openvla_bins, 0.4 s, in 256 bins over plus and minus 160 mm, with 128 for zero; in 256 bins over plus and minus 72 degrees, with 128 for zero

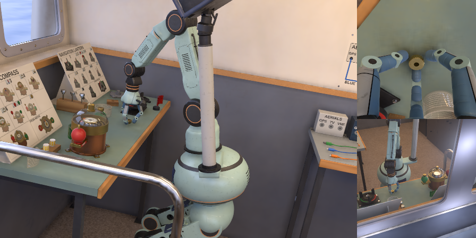R -237 5 2035, -14 93 33, -97 -7 -23, 32, tips 0 -24 147, 21 12 147, -21 12 147. Base. Camera 705, 14 -94 -32

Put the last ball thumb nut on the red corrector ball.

128 128 128 128 128 128 15 128 133 128 122 125 128 131 126 128 128 128 128
